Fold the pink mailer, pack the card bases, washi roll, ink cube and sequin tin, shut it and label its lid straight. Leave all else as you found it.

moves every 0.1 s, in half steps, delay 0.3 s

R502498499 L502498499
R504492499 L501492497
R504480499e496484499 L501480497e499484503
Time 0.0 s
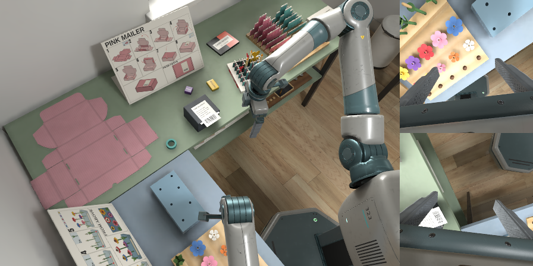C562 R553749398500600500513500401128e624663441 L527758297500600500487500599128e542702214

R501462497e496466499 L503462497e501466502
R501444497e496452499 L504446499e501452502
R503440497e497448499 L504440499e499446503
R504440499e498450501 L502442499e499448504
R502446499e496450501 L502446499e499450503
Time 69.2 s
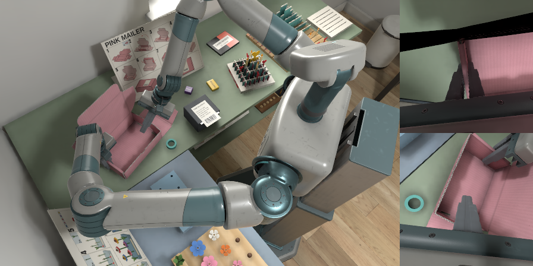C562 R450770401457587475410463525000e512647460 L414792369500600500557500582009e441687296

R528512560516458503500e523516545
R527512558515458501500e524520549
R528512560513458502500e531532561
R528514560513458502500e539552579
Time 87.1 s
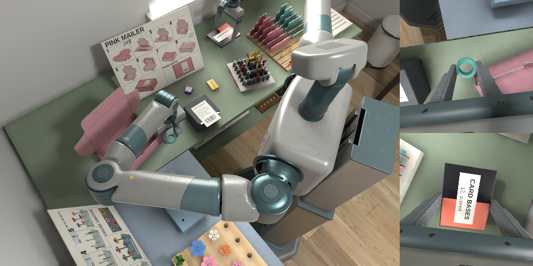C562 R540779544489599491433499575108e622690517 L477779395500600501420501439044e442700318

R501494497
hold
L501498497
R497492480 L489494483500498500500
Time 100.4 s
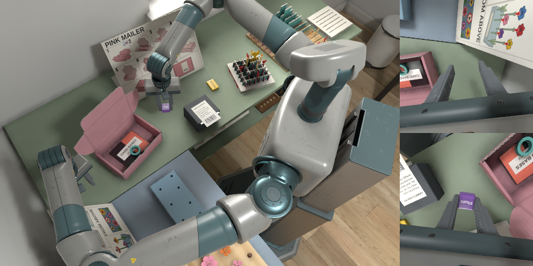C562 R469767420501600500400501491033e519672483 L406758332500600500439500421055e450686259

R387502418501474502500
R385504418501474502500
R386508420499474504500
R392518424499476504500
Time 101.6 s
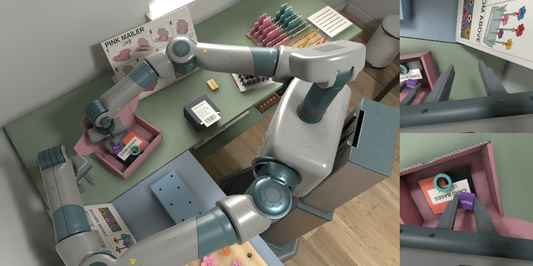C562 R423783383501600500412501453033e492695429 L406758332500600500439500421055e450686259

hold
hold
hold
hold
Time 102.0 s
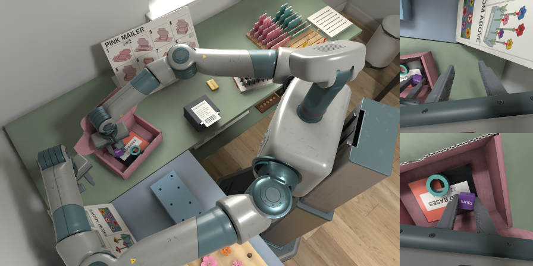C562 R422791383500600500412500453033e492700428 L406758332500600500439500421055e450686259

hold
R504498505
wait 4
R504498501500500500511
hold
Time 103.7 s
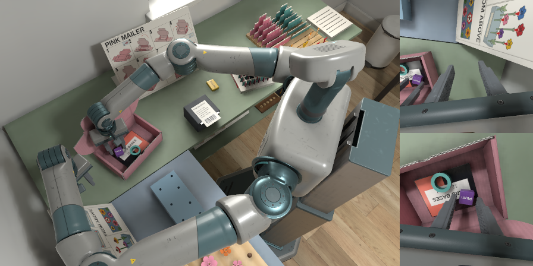C562 R422783384500600500412500453044e492696429 L406758332500600500439500421055e450686259

R594466583e541450624
R606484593499500498504
R611494596
R612496598499500496504
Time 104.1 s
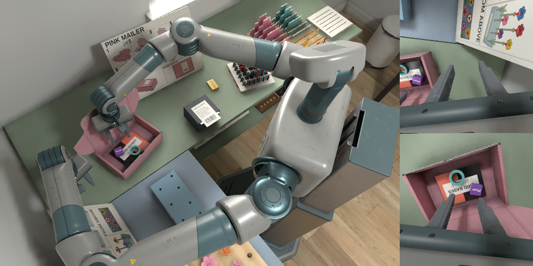C562 R432768393499600501412499453052e497681447 L406758332500600500439500421055e450686259

R614498597
R614498597499500498503
R615500599
R615504599499500498503e587488600
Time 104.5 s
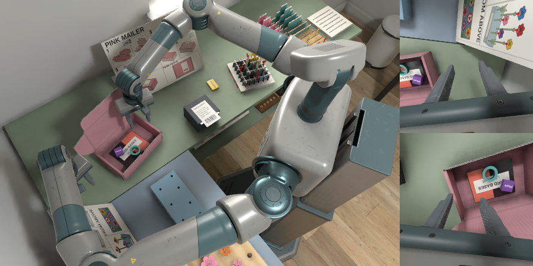C562 R449767407499600500412499453060e505677464 L406758332500600500439500421055e450686259

R613506600
R612506598
R612510598
R611512596
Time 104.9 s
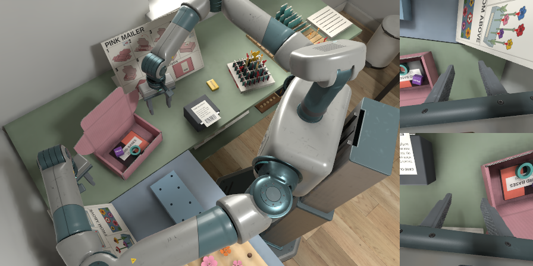C562 R468767424499600500412499453066e519675484 L406758332500600500439500421055e450686259

R612514598e614506574
R612514598501500497503
R611514596
R611516594
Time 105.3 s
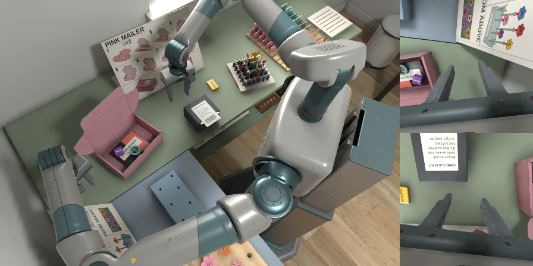C562 R487769441499600500412499453066e538675500 L406758332500600500439500421055e450686259

R611518594
R606524591e638524539
R600536587e632526531
R580552569
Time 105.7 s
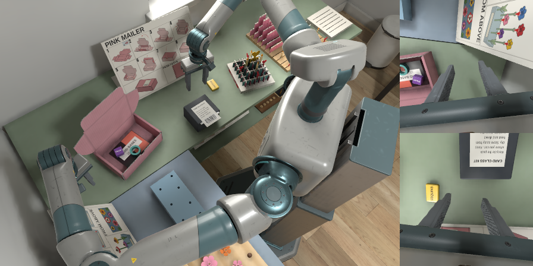C562 R508772460499600500412499453069e568678515 L406758332500600500439500421055e450686259

R552568545
R527564522
R512540509
hold
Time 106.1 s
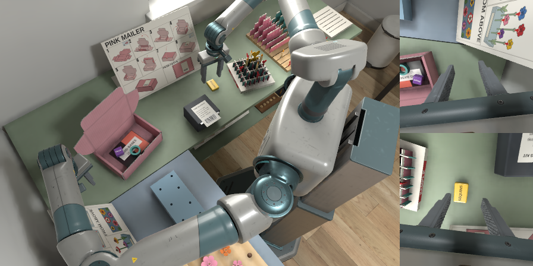C562 R522779472500600500412500453069e586682519 L406758332500600500439500421055e450686259

hold
hold
hold
hold
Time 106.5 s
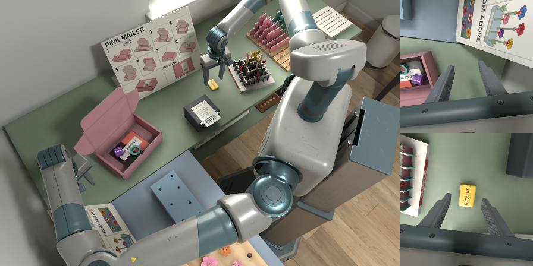C562 R524786474500600500412500453069e588686519 L406758332500600500439500421055e450686259

R499498498
R499498496
hold
hold
hold
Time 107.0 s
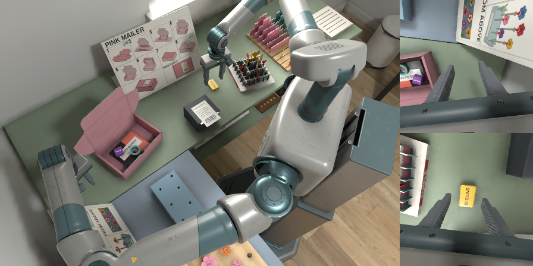C562 R524786474500600500412500453069e588686519 L406758332500600500439500421055e450686259

R503522497500498500500
R503542497500494500500
R504550499
R502542499
R502524499
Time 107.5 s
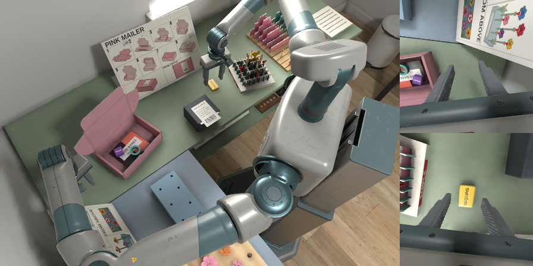C562 R524787474500600500412500452069e588686519 L406758332500600500439500421055e450686259

R502510499
hold
hold
R502498499500500500465
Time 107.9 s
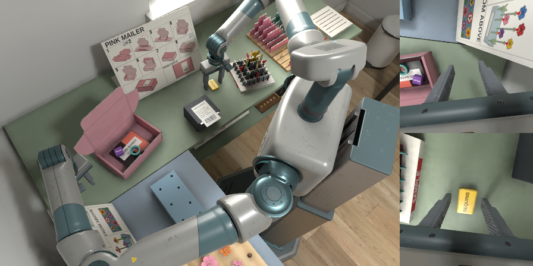C562 R524795474500600500413500450069e585690519 L406758332500600500439500421055e450686259

hold
hold
hold
R502494499
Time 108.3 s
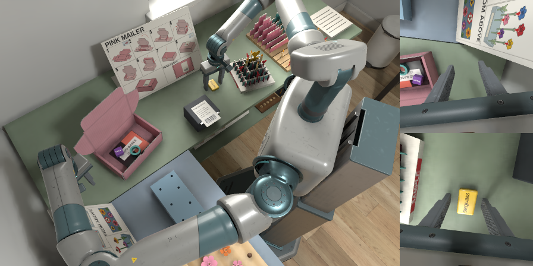C562 R524795474500600500413500450055e585690519 L406758332500600500439500421055e450686259

R502474499501500502494e502482499
R502450499
R501424497
R501410497
R499406498
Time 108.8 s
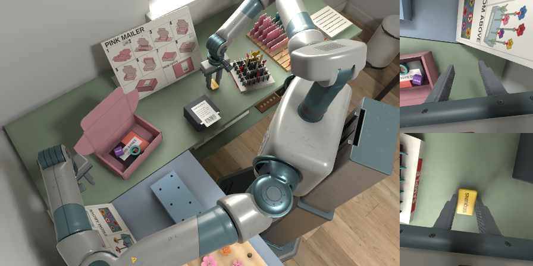C562 R524794474500600500413500450039e586689519 L406758332500600500439500421055e450686259

R502414499
R502442499
hold
hold
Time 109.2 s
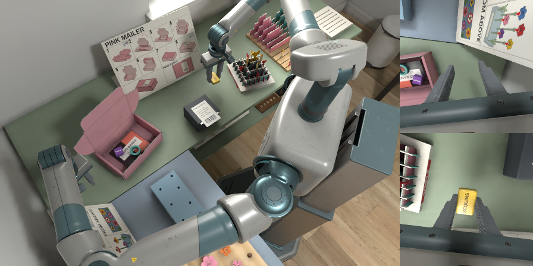C562 R524780474499600500413500450039e590683519 L406758332500600500439500421055e450686259

hold
R477494478e456486495
R450488456e417478490
R420484433e378472480
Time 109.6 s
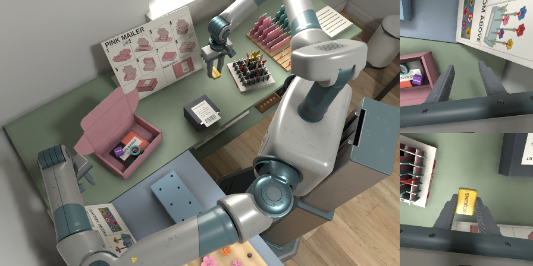C562 R524773474500600500413500450039e592681519 L406758332500600500439500421055e450686259

R402482418e354474466
R393480409e348476457
R389480406e351478448
R392482407498502501500
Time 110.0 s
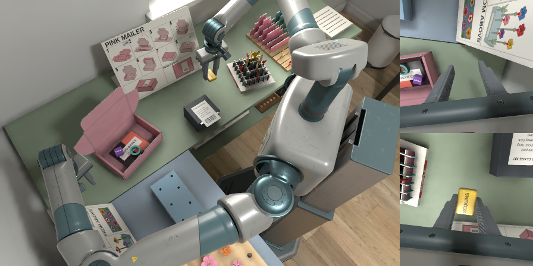C562 R517771468500600500413500450039e580678518 L406758332500600500439500421055e450686259

R392484407
R392486407
R389488406e378496421
R390492408e385502416
